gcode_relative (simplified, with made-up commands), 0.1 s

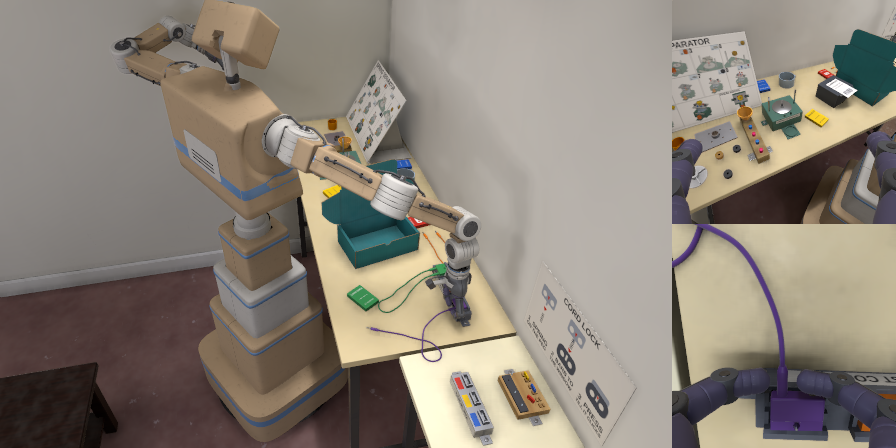R 224 -683 30, -1 0 -100, 49 87 0, 18, tips 0 -18 130, 0 17 131. L 285 419 396, 47 -75 -46, -82 -57 8, 126, tips 0 75 146, 0 -74 147. Base. Camera -646 -1243 1159, 49 60 -63, 76 -65 -3

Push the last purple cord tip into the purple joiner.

T1 G91 G1 X0.1 Y0.0 Z8.5 A0.0 B0.0 C0.0 S18.5
